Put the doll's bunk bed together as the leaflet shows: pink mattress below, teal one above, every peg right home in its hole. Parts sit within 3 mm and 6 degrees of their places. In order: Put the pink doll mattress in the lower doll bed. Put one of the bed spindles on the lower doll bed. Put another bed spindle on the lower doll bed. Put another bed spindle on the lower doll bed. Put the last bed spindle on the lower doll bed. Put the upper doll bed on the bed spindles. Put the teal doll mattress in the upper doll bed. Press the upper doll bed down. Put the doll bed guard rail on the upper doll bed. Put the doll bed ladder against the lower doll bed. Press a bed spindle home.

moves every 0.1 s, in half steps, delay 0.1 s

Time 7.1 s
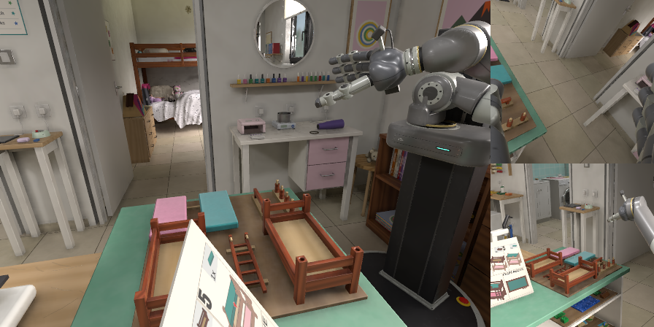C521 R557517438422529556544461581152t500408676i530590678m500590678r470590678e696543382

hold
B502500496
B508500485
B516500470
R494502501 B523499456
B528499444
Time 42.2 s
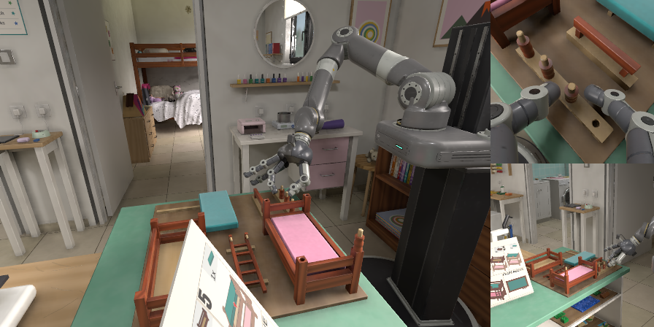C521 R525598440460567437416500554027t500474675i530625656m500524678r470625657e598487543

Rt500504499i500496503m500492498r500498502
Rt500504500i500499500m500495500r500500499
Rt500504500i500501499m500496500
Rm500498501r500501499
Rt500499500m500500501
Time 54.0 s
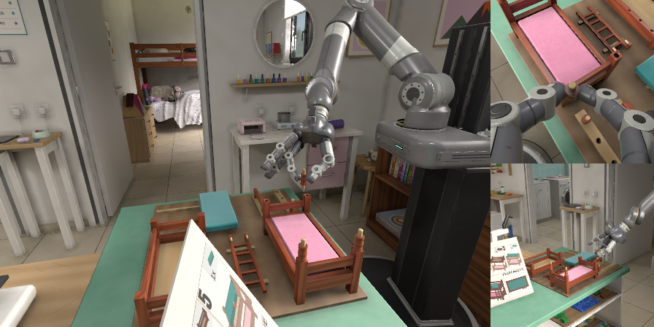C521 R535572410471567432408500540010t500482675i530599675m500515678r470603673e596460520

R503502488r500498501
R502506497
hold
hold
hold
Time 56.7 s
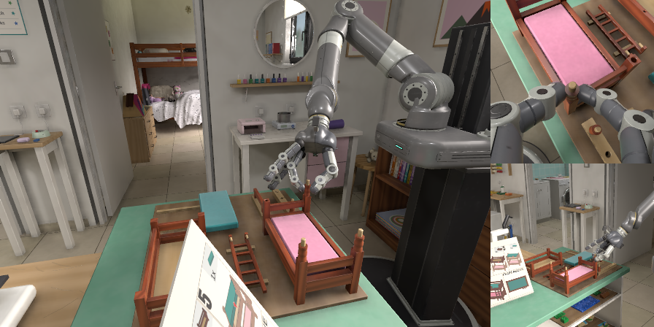C521 R537577405474567430406500535010t500482675i530599675m500515678r470598675e588468522

Rt500508497m500487495r500499500
Rt500502499m500496499r500499500
Rt500499500m500501500r500501500
Rt500498500m500502500r500501500
Rt500497500m500503500
Rt500495500i500502499m500505500r500501499
Rt500493500i500513492m500507500r500512492
Rt500495500i500519488r500518488
Ri500518487r500519487
Ri500512491r500514489
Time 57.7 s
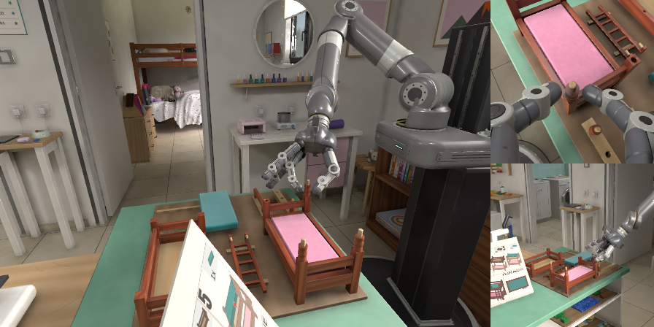C521 R537577405474567430406500535025t500475676i530609669m500523678r470609669e588468522

R500498500r500509493
R501490506i500503497
R502480513501502498500i500505496r500503498
R499472525504506498500i500505496
R494474532505512496500i500507494
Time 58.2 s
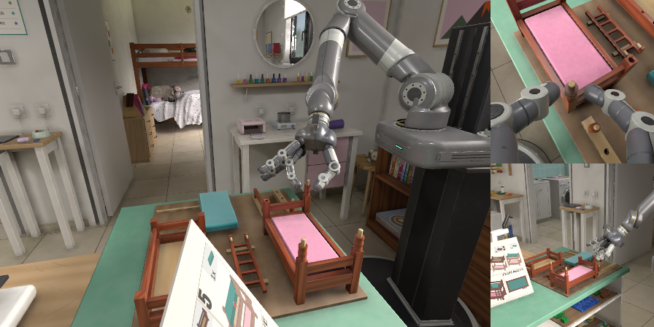C521 R537575407473567431407500536027t500474676i530618663m500524678r470624657e591465521

R488500535508518495500r500501499
R482532533509524494500
R480562525509528494500i500501499
R481580519510528495500
R486578510509524496500r500502498
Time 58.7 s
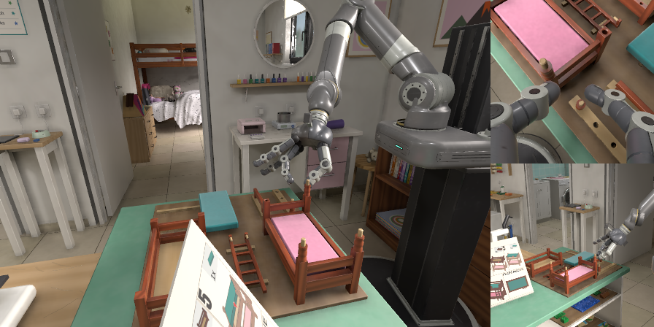C521 R533579416465573441415502553028t500474676i530624657m500525678r470623658e593461519

R490568505508516498500
R495552504504508500500
R499536502502504501500
R502520501
R500512500
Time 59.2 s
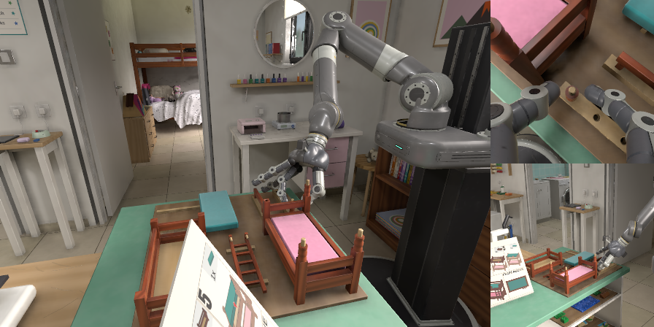C521 R530596418459576450423500564028t500474676i530625657m500525678r470623659e579477523

hold
hold
hold
Rm500499500r500502498
Rt500509500m500491500
Rt500501500m500497499
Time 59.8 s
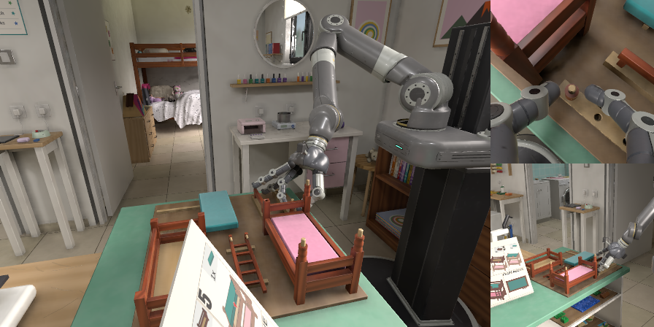C521 R530597418459576450423500564028t500474676i530625657m500525678r470623659e578479523

Rt500506498i500497502m500491497r500500499
Rt500505500i500500499m500495500r500503497
Rt500504500i500501499m500497501r500503497
Rt500499501m500503502
Rt500501499i500499501m500495498r500503497
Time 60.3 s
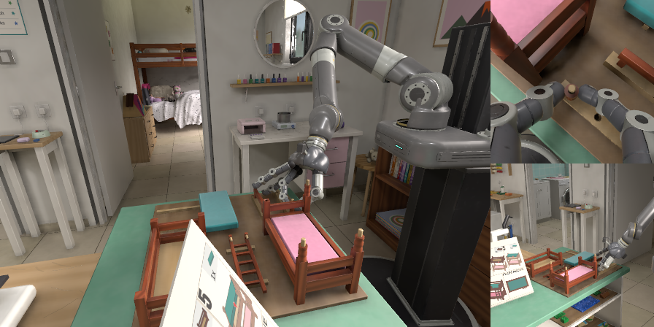C521 R530597418459576450423500564014t500480675i530623658m500517677r470620661e578479523

Rt500506497i500493506m500488494r500499500
Rt500513495i500493506m500480492r500495504
Ri500492506m500483494r500494505
R500498500i500492506m500484494r500495504
R500492500i500492506r500496503
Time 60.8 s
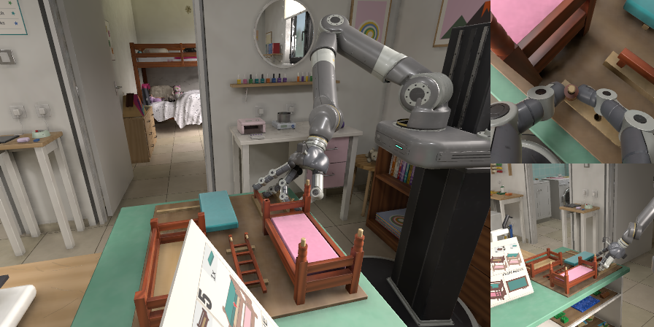C521 R530597418459576450423500564010t500481675i530618662m500514677r470613667e578479523

R500484500i500492505
R500476500i500492505r500497502
R498466499i500492505
R493458496i500492505
R481452493i500492505e526442462
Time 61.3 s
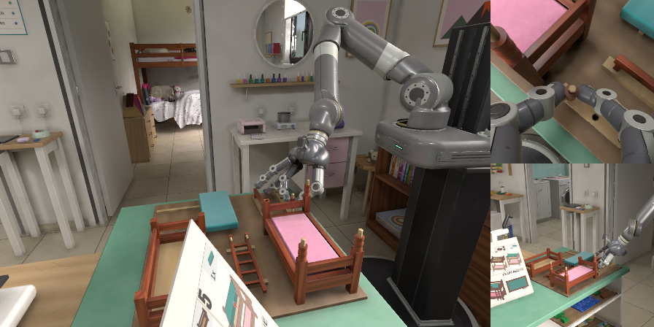C521 R530592417459576450423500564010t500481675i530606670m500515677r470608670e582472520

R464448487i500492504r500499501e524436447
R449446475e518432426
R443444462e513434407
R444446451i500497501e509442399
R451454443e504454399
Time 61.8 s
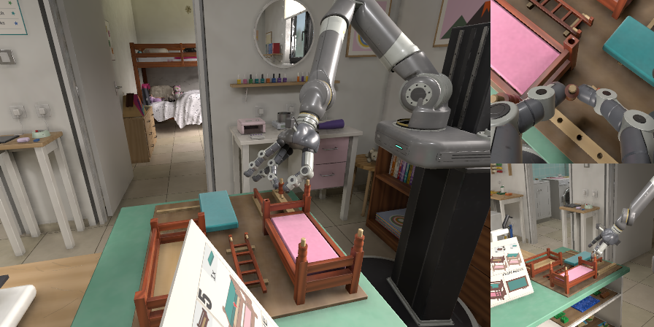C521 R521579413459576450423500564010t500482675i530597676m500515677r470607671e588454503

R463466446e500470417
R476482455e495486443
R486496473e490498470
R493504489e490504494
R498506499e492506505
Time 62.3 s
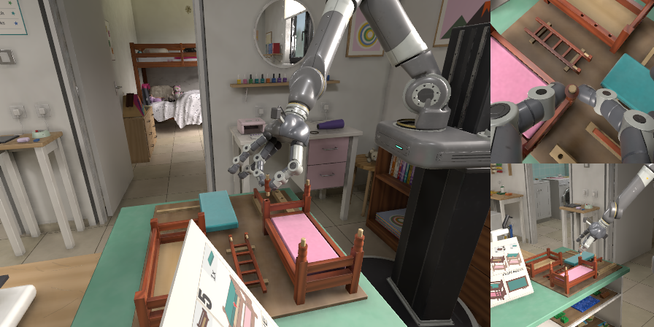C521 R511570399459577450423500564010t500482675i530594676m500515677r470606672e587447483

Re497504505
hold
hold
hold
R500504500502500501500
R500508500
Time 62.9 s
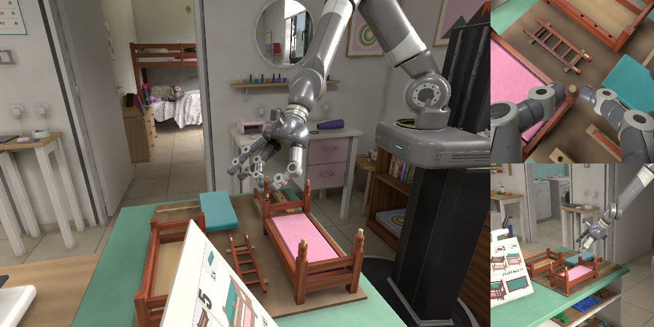C521 R511571399459576450423500564010t500482675i530594676m500515677r470606672e586448484

R500512500502500501500
R500516500
R500518500
R500516500
R500512500
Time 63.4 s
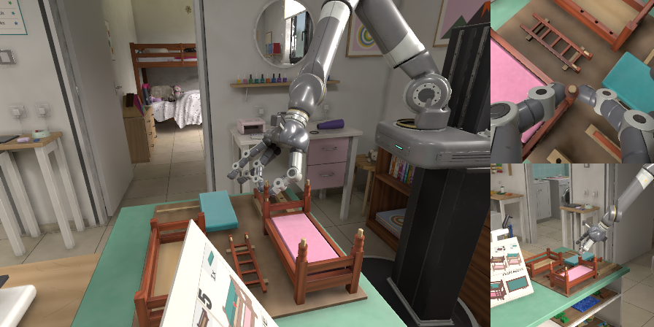C521 R510575399458577451423499564010t500482675i530594676m500515677r470606672e583450485

R500508500
R500506500
R502502501
hold
hold
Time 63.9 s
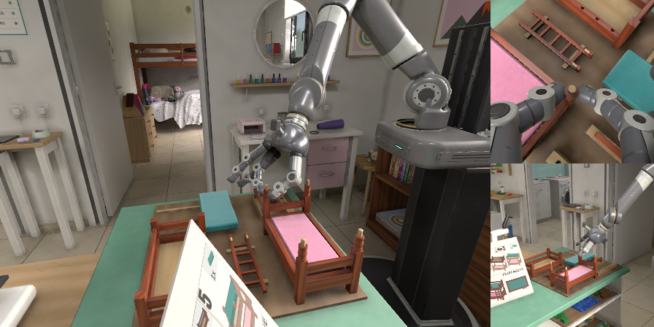C521 R510577399458577451423499564010t500482675i530594676m500515677r470606672e581452486

Rt500508497m500488495
Rt500503499m500496498r500501500
Rt500499500m500501500
Rt500498500m500502500
Rt500496500m500503500r500501500
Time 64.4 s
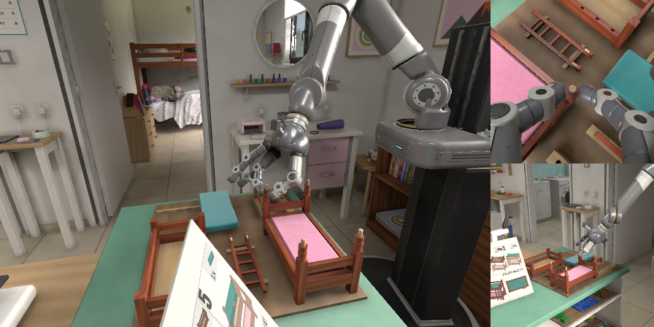C521 R511577399458577451423499564012t500481675i530594676m500516677r470605672e581452486

Rt500495500m500504500
Rt500494500i500514493m500506500r500508494
Rt500496501i500520489r500512491
Ri500522486m500504501r500511492
Ri500516489r500509493
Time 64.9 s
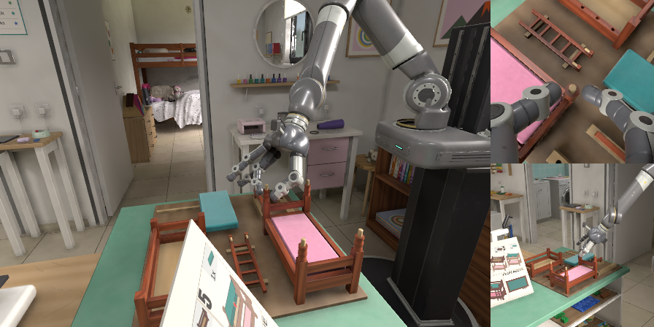C521 R511577399458577451423499564022t500476675i530600674m500521677r470607671e581452486

R500498500t500499500i500512491r500511491
R502490501i500508494
R502482504499498502500r500509492
R497476498501494503500i500502498
R485478486500488504500
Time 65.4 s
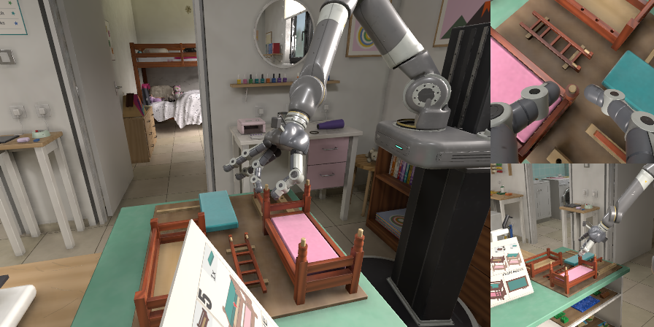C521 R511575399458576451423499563027t500474676i530624658m500524678r470622659e583450486

R470490465497478505500r500504496
R455504451496470507500r500503497
R444514442496466507500
R439518436496466507500
R434518435495464508500r500503497
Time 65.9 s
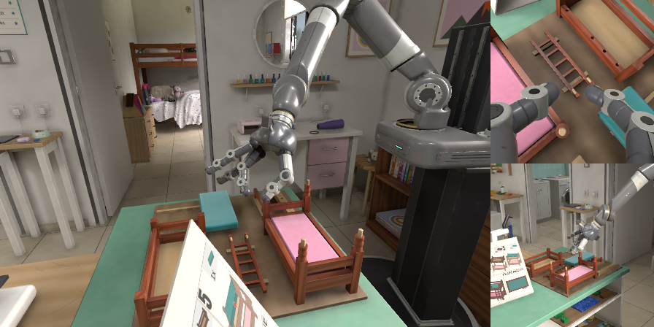C521 R502573389466573441411495545027t500473676i530624657m500524678r470620661e574457485

R430516442494464510500
R423512450494464510500r500503497
R419508456495466508500r500503497
R419506464496468510500r500503497
R420504469496468510500r500503497
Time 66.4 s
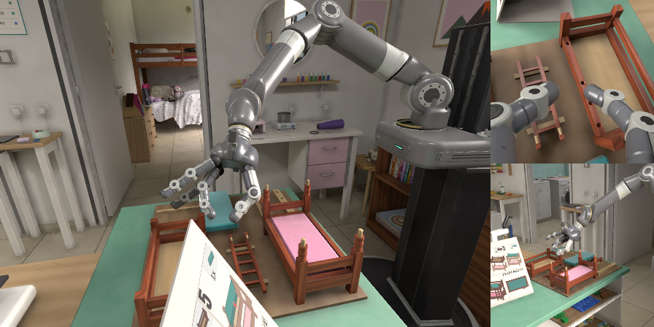C521 R482577373484568429401489512027t500473676i530625657m500524678r470618663e556477478

R427504473496472507500
R435504476496476507500
R447502479496480507500
R462500486497486505500r500506495
R478500491498494503500
